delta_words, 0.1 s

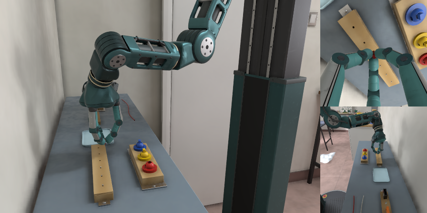R -149 272 632, 3 100 0, 72 -2 -70, 5, tips 0 -11 152, 10 6 153, -8 5 152. Camera 347, 0 28 96, 100 -1 0

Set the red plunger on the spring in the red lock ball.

R right 37 up 11 near 22 tipaway 1 tipright 2 close 5t500505498i490494495m508496496
